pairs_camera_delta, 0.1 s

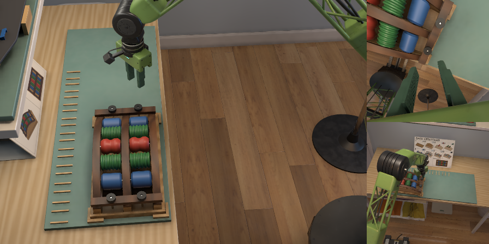R -148 -125 1517, -1 68 73, -69 -54 49, 38. Base. Camera 2001, 1 -68 -73

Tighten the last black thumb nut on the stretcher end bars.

position x=+0 y=-7 z=-8 rotation rx=+0.0 ry=+0.1 rz=-0.1 | base forward=+0 left=+0 turn_left=+0.0
